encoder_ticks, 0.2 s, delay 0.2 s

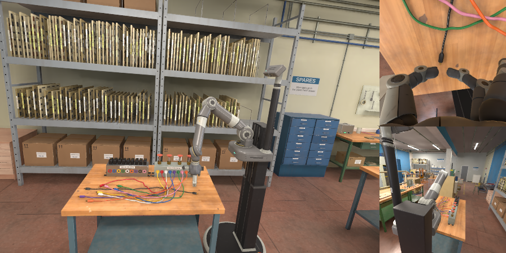R joints 9 51 31 117 137 -37 -6, 479 133 90, -6 -4 -100, -22 -97 5, 16, tips 0 -21 158, 30 124 157, 0 19 160, -30 122 159. Torso joints 977. Base. Camera 830 1587 925, -18 -95 -24, -98 16 8
2154,2628,2405,3379,3604,1622,1981,16,0,-21,158,30,124,157,0,19,160,-30,122,159,977,0,0,2048

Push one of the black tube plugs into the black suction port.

2125,2733,2348,3303,3533,1667,1989,16,0,-21,158,30,124,157,0,19,160,-30,125,156,977,0,0,2048
